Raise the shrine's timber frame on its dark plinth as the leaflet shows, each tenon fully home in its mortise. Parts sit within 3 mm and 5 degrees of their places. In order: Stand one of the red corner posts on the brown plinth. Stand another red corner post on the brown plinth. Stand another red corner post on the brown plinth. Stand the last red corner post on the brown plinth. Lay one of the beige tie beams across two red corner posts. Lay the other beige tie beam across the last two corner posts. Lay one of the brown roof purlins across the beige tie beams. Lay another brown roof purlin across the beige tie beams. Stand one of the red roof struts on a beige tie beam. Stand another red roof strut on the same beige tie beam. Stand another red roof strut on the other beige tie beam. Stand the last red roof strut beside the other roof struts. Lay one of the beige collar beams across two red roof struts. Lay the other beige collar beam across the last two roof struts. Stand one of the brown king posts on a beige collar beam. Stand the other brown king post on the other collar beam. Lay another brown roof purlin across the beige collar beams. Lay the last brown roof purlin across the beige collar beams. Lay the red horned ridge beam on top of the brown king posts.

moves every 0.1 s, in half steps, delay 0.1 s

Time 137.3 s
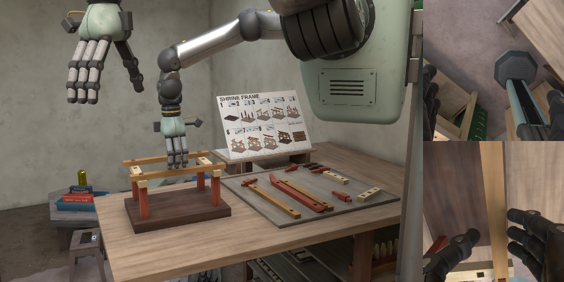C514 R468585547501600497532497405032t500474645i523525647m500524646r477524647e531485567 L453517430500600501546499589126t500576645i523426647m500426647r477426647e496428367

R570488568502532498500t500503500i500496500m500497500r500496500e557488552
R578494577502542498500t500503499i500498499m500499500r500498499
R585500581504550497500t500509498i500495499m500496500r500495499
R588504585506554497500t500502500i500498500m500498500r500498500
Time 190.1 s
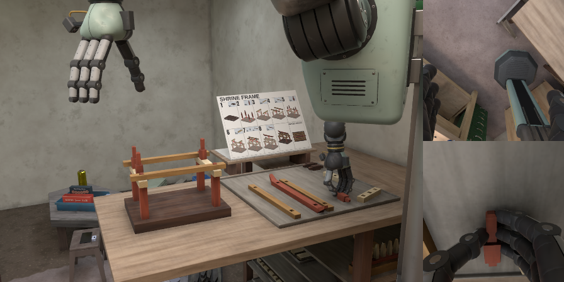C514 R608630582505599487591501541006t500485645i523511647m500509647r477513647e637490587 L454517430500600501546500589126t500576645i523426647m500426647r477426647e495428367

R493460497500506500500
R489458496500514502500
R485454497499524504500
R483450495497534505500e518462486
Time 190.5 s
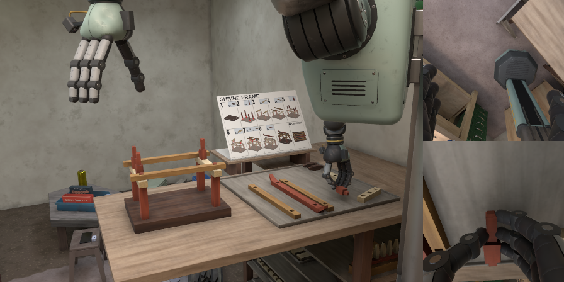C514 R606621582503599487594502534006t500485645i523511647m500509647r477513647e639482586 L454517430500600501546500589126t500576645i523426647m500426647r477426647e495428367

R477448494497542507500
R468446494495550507500
R464446495491558508500
R460448493489564508500
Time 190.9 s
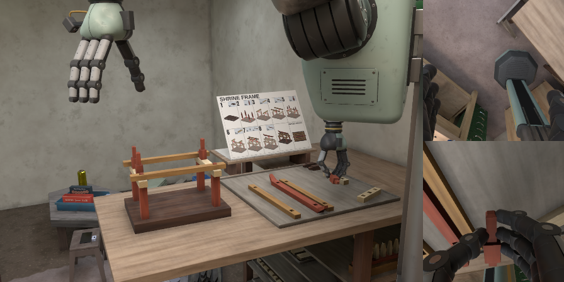C514 R600610581493598484600507500006t500486645i523511647m500509647r477513647e643473582 L454517430500600501546500589126t500576645i523426647m500426647r477426647e495428367

R458452492487564507500
R458456492485566507500
R458462494483566507500
R458464494479564506500e519494484
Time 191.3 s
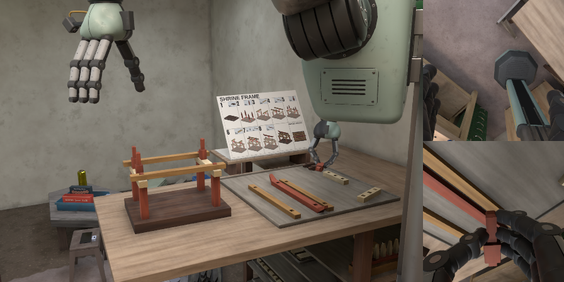C514 R590600579479596481587509451006t500486645i523511647m500509647r477513647e646468578 L454517430500600501546500589126t500576645i523426647m500426647r477426647e495428367

R458468492476564505500
R458470492474564505500
R458472492473562505500
R458476492472560503500
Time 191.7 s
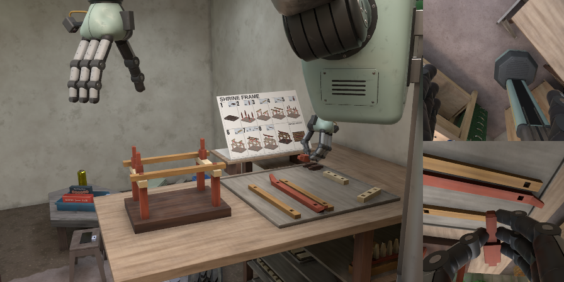C514 R580593578465591477554499416006t500486645i523511647m500509647r477513647e649468576 L454517430500600501546500589126t500576645i523426647m500426647r477426647e495428367

R458478492470560504500
R458478492466558504500
R458478492464558503500t500522489r500485494
R458480492462556503500
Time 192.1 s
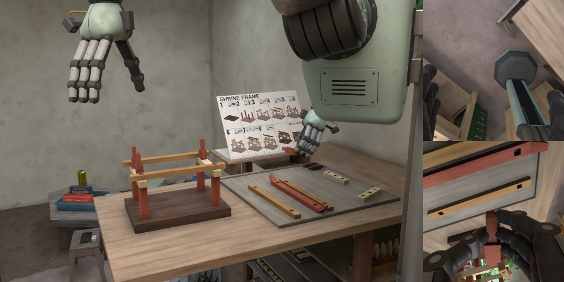C514 R570588577451583474512477403006t500486645i523511647m500509647r477513647e651470575 L454517430500600501546500589126t500576645i523426647m500426647r477426647e495428367

R459482489460554502500
R458482492460554502500
R458484492458552502500e508526500
R456484492456550502500e505526503
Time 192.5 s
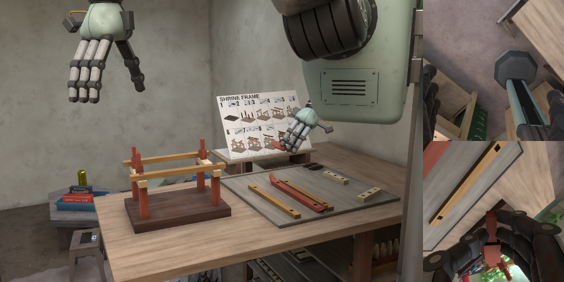C514 R560584575439574472475449418006t500485645i523511647m500509647r477513647e652474575 L454517430500600501546500589126t500576645i523426647m500426647r477426647e495428367

R456484492453548501500
R457484490449548500500
R456484492449546502500
R453486491449544502500
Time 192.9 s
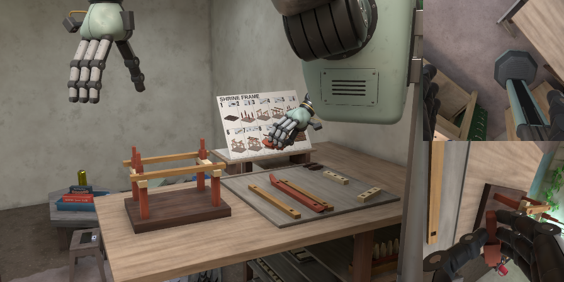C514 R550581574428563471451424456006t500485645i523511647m500509647r477513647e651479577 L454517430500600501546500589126t500576645i523426647m500426647r477426647e495428367

R453486491447540500500
R453486491445538500500
R451488491443538501500
R449486491443536501500
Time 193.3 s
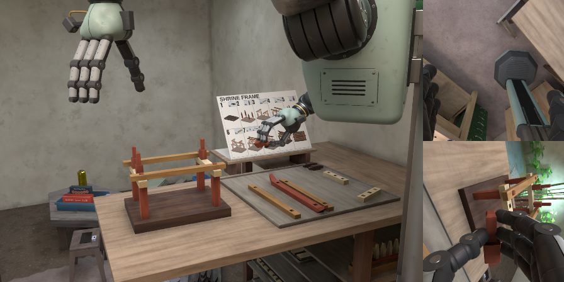C514 R539578572419551470445417506006t500485645i523511647m500509647r477513647e648484581 L454517430500600501546500589126t500576645i523426647m500426647r477426647e495428367

R447486490441534499500
R447488488439532500500
R445488488439528500500
R441488489439526501500
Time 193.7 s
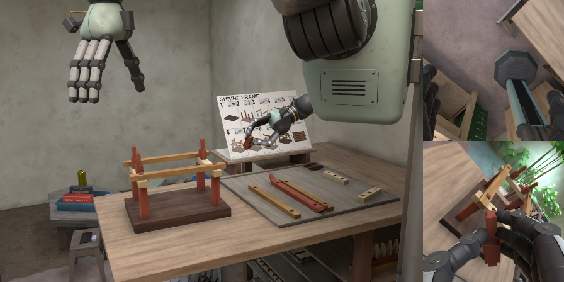C514 R527575570412537470452431555006t500485645i523511647m500509647r477513647e641491585 L454517430500600501546500589126t500576645i523426647m500426647r477426647e495428367

R437490488439524501500
R437492488439520500500
R439492489445518500500
R441494489453514501500
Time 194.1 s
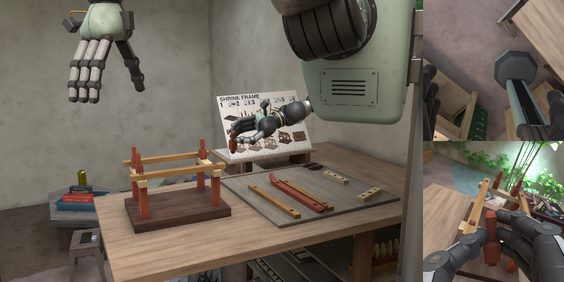C514 R513573569407524470463465586006t500485645i523511647m500509647r477513647e630500590 L454517430500600501546500589126t500576645i523426647m500426647r477426647e495428367

R447500488462510501500
R455506490469508500500e449530512
R464512491480506500500
R468516494490504502500
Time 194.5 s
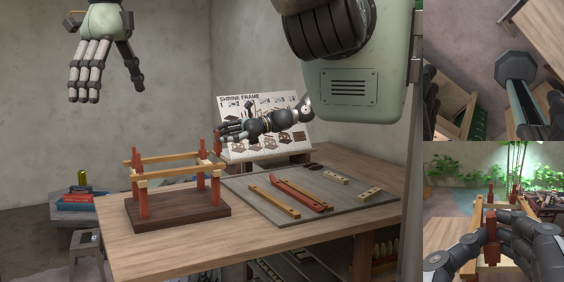C514 R501573567405515471470490595006t500485645i523511647m500509647r477513647e620506593 L454517430500600501546500589126t500576645i523426647m500426647r477426647e496428367

R481522496496502501500
R493520497
R502510498
hold
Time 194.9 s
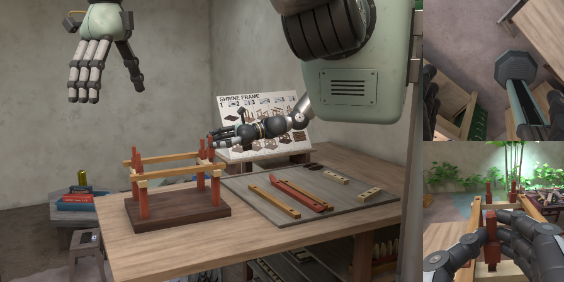C514 R498578566405514472471493595006t500485645i523511647m500509647r477513647e615510593 L453517430500600501546499589126t500576645i523426647m500426647r477426647e496428367

hold
hold
R500500498
R499502496
R501506496
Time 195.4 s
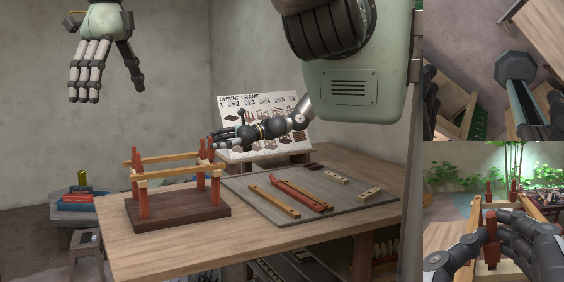C514 R498578566405514472471493595006t500485645i523511647m500509647r477513647e615510593 L454517430500600501546499589126t500576645i523426647m500426647r477426647e496428367

R502508498
R502508498
R502508498
R502508498
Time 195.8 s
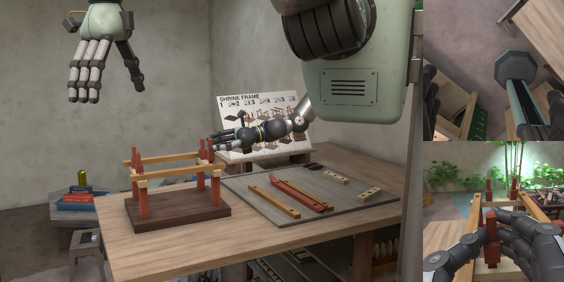C514 R498580566405514472471493595006t500485645i523511647m500509647r477513647e614512593 L454517430500600501546500589126t500576645i523426647m500426647r477426647e496428367

R502508498
R502508498
R502508498
R502508498
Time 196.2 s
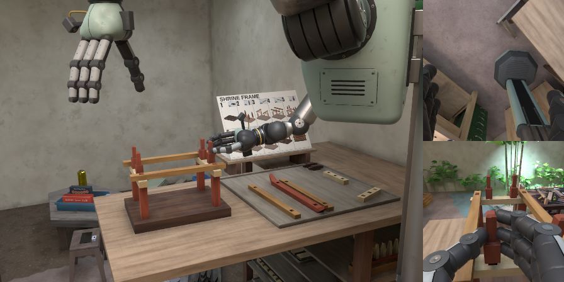C514 R498582566405514472471493595006t500485645i523511647m500509647r477513647e613513592 L454517430500600501546499589126t500576645i523426647m500426647r477426647e496428367

R502508498
R502508498
hold
hold
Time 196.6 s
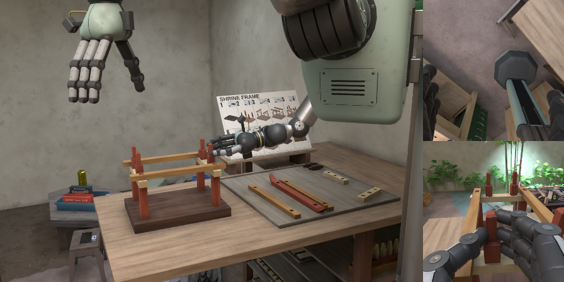C514 R498584566405514472471493595006t500485645i523511647m500509647r477513647e612514592 L454517430500600501546499589126t500576645i523426647m500426647r477426647e496428367

Rt500516493i500490496m500491496r500488495
Rt500506498i500497499m500497499r500496499
Rt500499500i500501500m500501500r500501500
hold
Ri500501500m500501500r500501500
Rt500499500
Rt500497500i500503500m500503500r500503500
Rt500493499i500508499m500508499r500506499
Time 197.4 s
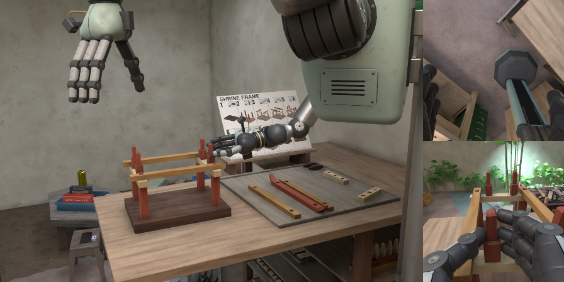C514 R498584566405514472471493595011t500483645i523513647m500512647r477515647e612514592 L454517430500600501546499589126t500576645i523426647m500426647r477426647e495428367

Rt500492500i500509500m500510500r500506500
Rt500495500i500506500r500504500
Rt500499500m500504500
hold
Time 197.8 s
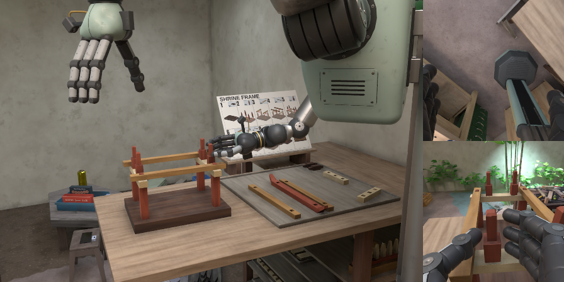C514 R498584566405514472471493595027t500476645i523521647m500521647r477521647e612514592 L454517430500600501546500589126t500576645i523426647m500426647r477426647e496428367

R504498499t500499500i500502500m500502500r500502500
R513492502t500498500i500503500m500503500r500503500
R525486505
R540482507502500498500
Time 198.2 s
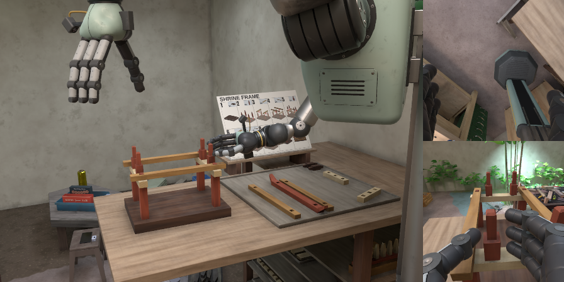C514 R500583567405514472471493595030t500475645i523523647m500524647r477523647e615513592 L453517430500600501546499589126t500576645i523426647m500426647r477426647e496428367

R556480507505500495500
R570482505506500491500
R582486503508498486500t500499500i500501500m500501500r500501500
R594490502511498482500
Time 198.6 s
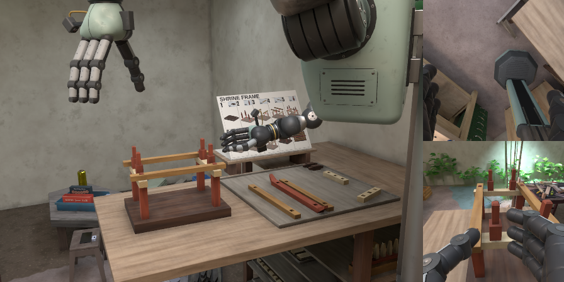C514 R515580568406522473470491595032t500474645i523524647m500524647r477524647e628502591 L454517430500600501546499589126t500576645i523426647m500426647r477426647e496428367

R602494501514498479500t500499500
R604498500514496477500
R604500500515496473500
R604502500517494470500e570436450
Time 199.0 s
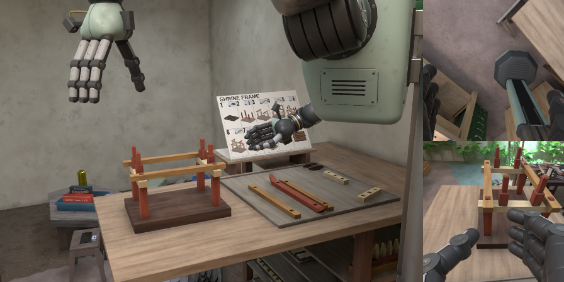C514 R537580569413542475467486593033t500474645i523525647m500525647r477525647e645487583 L454517430500600501546500589126t500576645i523426647m500426647r477426647e495428367

R604504498517494470500e560434450
R600504499516494468500e546438452
R600506499516494466500
R594508500516492468500
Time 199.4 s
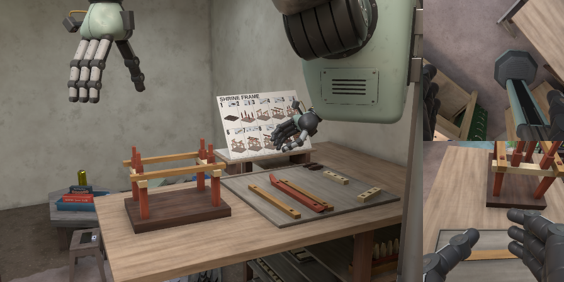C514 R560582569426564479460483590033t500474645i523525647m500525647r477525647e656473572 L454517430500600501546500589126t500576645i523426647m500426647r477426647e495428367

R594508500516492468500
R592510501514492469500
R591512499514492469500
R593512498514492467500
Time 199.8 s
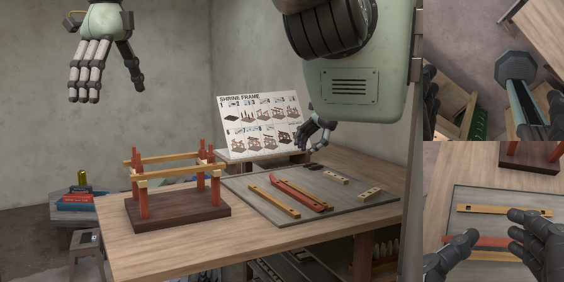C514 R578585570442580483452483586033t500474645i523525647m500525647r477525647e658464566 L454517430500600501546500589126t500576645i523426647m500426647r477426647e495428367

R596514500514492467500
R598516500514490467500
R597520498512490467500
R598524500512492469500
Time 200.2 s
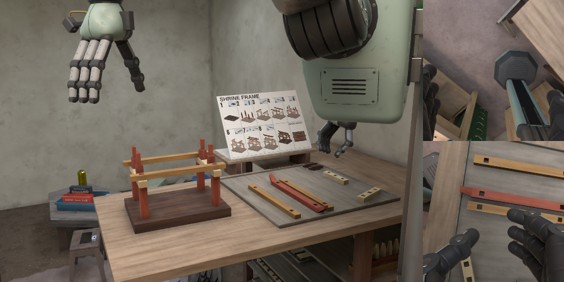C514 R602590570467594490441488580033t500474645i523525647m500525647r477525647e657454562 L454517430500600501546500589126t500576645i523426647m500426647r477426647e495428367

R600528499513492471500e494494501
R598532500511492471500e495504507
R595538498507492474500
R586542500506492477500
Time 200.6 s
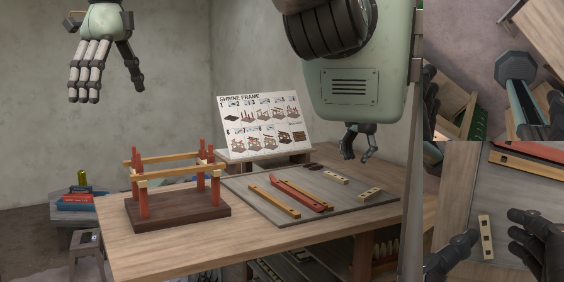C514 R624597571488599496435495576033t500474645i523525647m500525647r477525647e655454564 L454517430500600501546499589126t500576645i523426647m500426647r477426647e495428367

R575546500506494480500
R561546499506496487500
R544542498502498491500
R528538499
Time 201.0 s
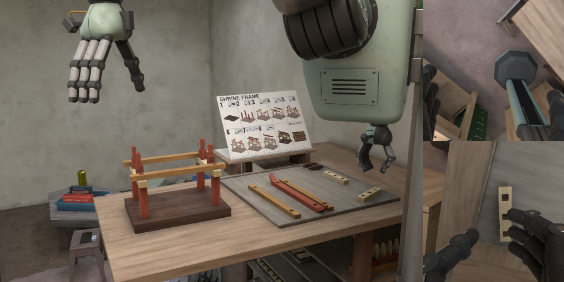C514 R637608571499600499432500573033t500474645i523525647m500525647r477525647e654461570 L454517430500600501546500589126t500576645i523426647m500426647r477426647e495428367

R516530497
R507516497
hold
hold
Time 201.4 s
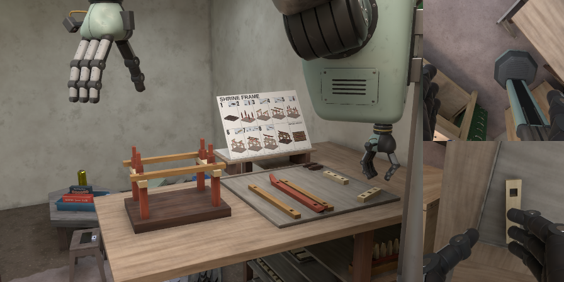C514 R639612571499600499432500573033t500474645i523525647m500525647r477525647e653465572 L454517430500600501546500589126t500576645i523426647m500426647r477426647e495428367

B501500500
B509496498
R502498498 B520491496
B527487494
B524489495
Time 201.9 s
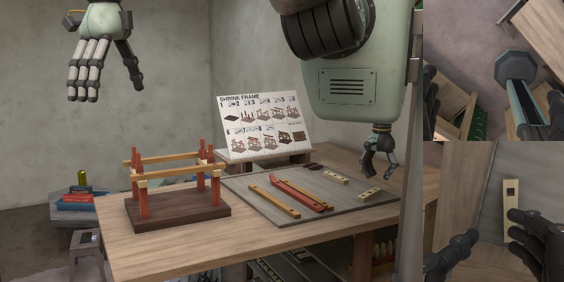C514 R637612574499600500433499574033t500474645i523525647m500525647r477525647e649465577 L451516434499600501547499588126t500576645i523426647m500426647r477426647e489428374

B513494497
hold
hold
hold
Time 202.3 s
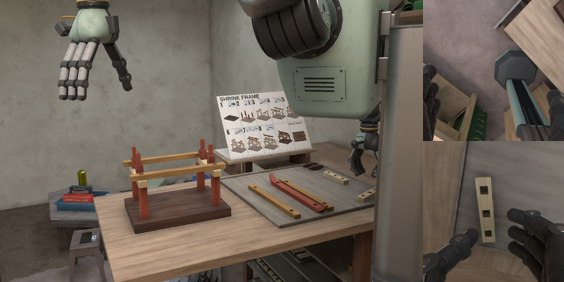C514 R633613581500600499433501574033t500474645i523525647m500525647r477525647e648465580 L445517444500600500548500588126t500576645i523426647m500426647r477426647e487428377

hold
hold
hold
hold
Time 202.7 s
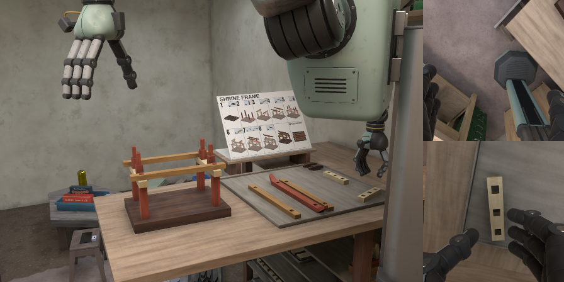C514 R635612579499600500433500575033t500474645i523525647m500525647r477525647e648465580 L447517441500600501548499588126t500576645i523426647m500426647r477426647e487428378

hold
hold
R506512491
R504530491502500500500
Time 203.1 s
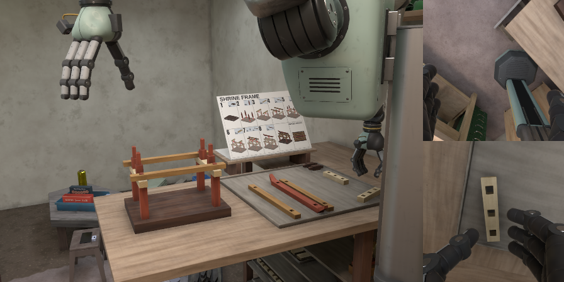C514 R634612579499600499433500575033t500474645i523525647m500525647r477525647e648466581 L446517441500600501548500588126t500576645i523426647m500426647r477426647e487428378

R501542496
R502546498502500500500
R502546498
R501542496
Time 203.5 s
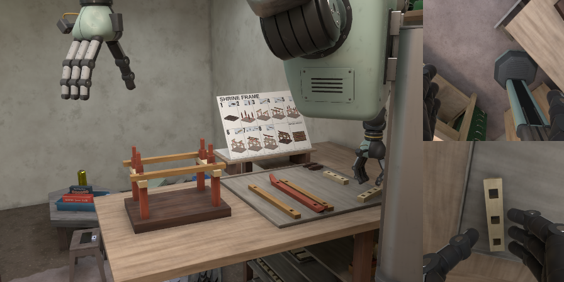C514 R635622578499600501433499575033t500474645i523525647m500525647r477525647e645476586 L446517442500600501548500588126t500576645i523426647m500426647r477426647e487428378

R501534496502502502500
R501528496
R502522498
R502516498
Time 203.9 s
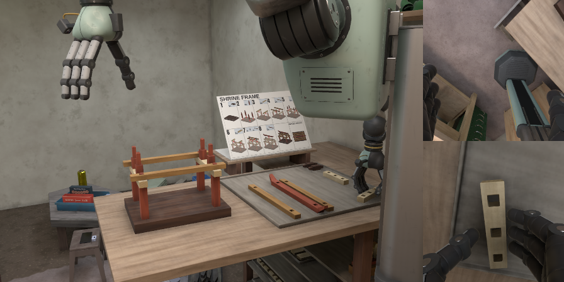C514 R635630578499600501434498575033t500474645i523525647m500525647r477525647e642483589 L447517441500600501548500588126t500576645i523426647m500426647r477426647e487428378

Re489506508
hold
hold
Rt500502500i500497500m500498500r500497500
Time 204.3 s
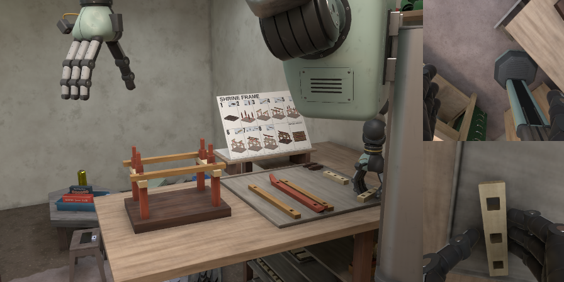C514 R635631578499600501434498575033t500474645i523525647m500525647r477525647e640484590 L446517442500600501548500588126t500576645i523426647m500426647r477426647e487428378

R502500498t500505500i500494500m500495500r500494500
Rm500495500
Rt500505500i500494500m500495500r500494500
Rt500505500i500495500m500494500r500495500
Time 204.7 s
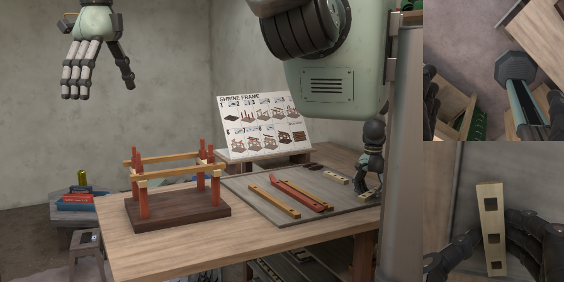C514 R635631578499600501434498575025t500477645i523520647m500521647r477520647e640484590 L446517441500600501548500588126t500576645i523426647m500426647r477426647e487428378

Rt500504499i500497499m500498499r500497499
Rt500512495i500494497m500495497r500494497
Rt500519492i500490496m500492497r500490496
R502498498t500517493i500491497r500491497
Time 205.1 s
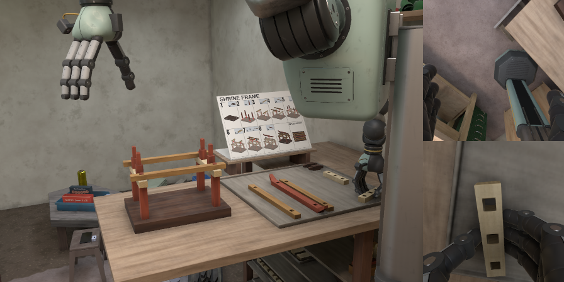C514 R635631578499600501434498575021t500480644i523518647m500518646r477518647e640484590 L446517441500600501548500588126t500576645i523426647m500426647r477426647e487428378

Ri500490497m500491498r500490497
Rt500517494
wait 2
R497484496
R491468496
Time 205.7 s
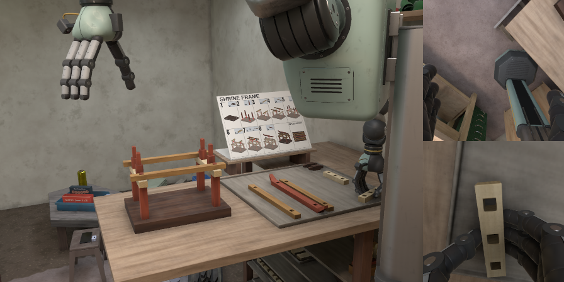C514 R635631578499600501434498575021t500480645i523518647m500518646r477518647e641483590 L446517441500600501548500588126t500576645i523426647m500426647r477426647e487428378

R477458494500498500500t500516494i500491497m500492497
R460458491500496500500r500491497
R437464490500494500500t500515494
R420472489500490500500
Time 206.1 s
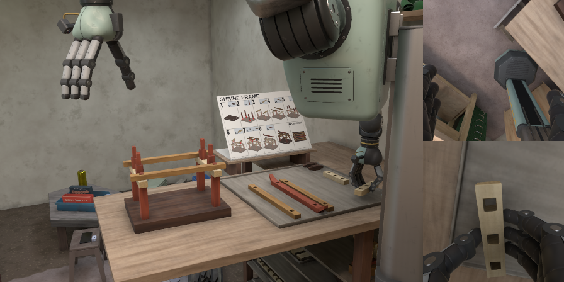C514 R628622577499600501432498574021t500480645i523518647m500518646r477518647e643476587 L447517441500600501548500588126t500576645i523426647m500426647r477426647e487428378

R406478488500488500500
R399484485500488500500
R397486485500488500500
R397486485500486500500
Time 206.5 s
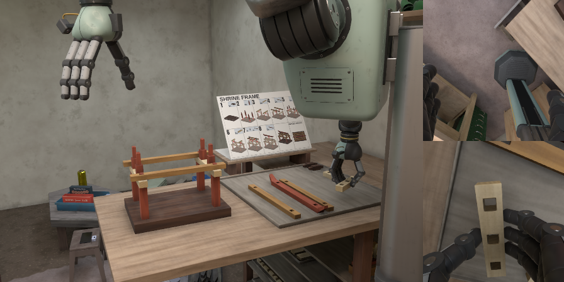C514 R607618574499600501426498567021t500480645i523518647m500518646r477518647e641480590 L446517441500600501548500588126t500576645i523426647m500426647r477426647e487428378

R395482485500484500500
R397478485500484500500
R399472485500482500500
R401466484500482500500
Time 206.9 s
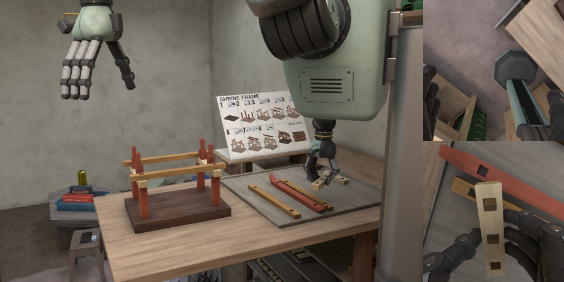C514 R584614572499600501418498558021t500480645i523518647m500518646r477518647e633490595 L446517441500600501548500588126t500576645i523426647m500426647r477426647e487428378

R406456486500482500500
R412446486500480500500
R418436487500480500500
R420430487500480500500
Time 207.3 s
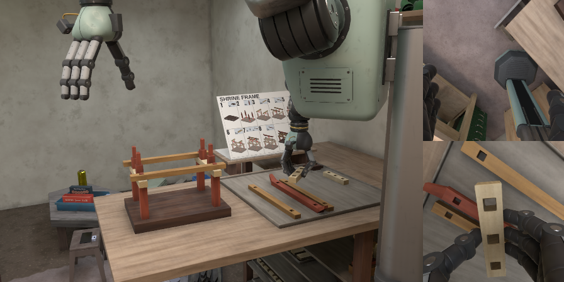C514 R564603569498600501411498545021t500480645i523518647m500518646r477518647e622500600 L446517441500600501548500588126t500576645i523426647m500426647r477426647e487428378

R424428488500480500500e422520519
R429428489500480498500e416506520
R441442491500482498500e426486518
R456458492500486500500e437472512
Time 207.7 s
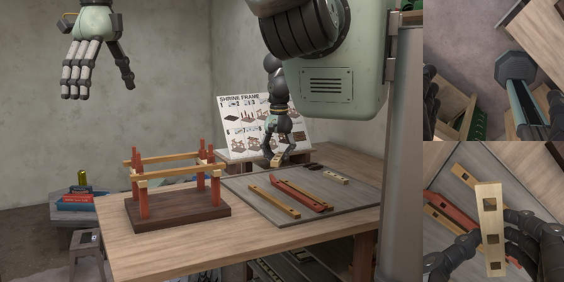C514 R548588567498600501405498531021t500480645i523518647m500518646r477518647e606500604 L446517441500600501548500588126t500576645i523426647m500426647r477426647e487428378

R460462493502490500500e445466513
R458460494500490500500e440466507
R439454491500484500500e426460506
R420448489500480500500e413452502
